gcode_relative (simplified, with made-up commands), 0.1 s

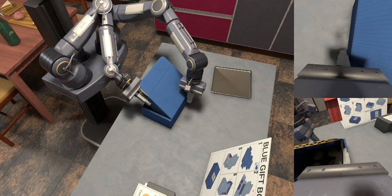R 487 -114 974, 89 -6 -45, -11 -99 -9, 2. L 634 20 914, 0 -17 -98, -100 2 0, 0. Base. Camera 830 -576 1759, -37 48 -79, 86 50 -10

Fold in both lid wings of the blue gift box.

T1 G91 G1 X0.0 Y0.0 Z0.0 A0.0 B0.0 C0.0 S21.8
T2 G91 G1 X-2.3 Y-8.0 Z-5.7
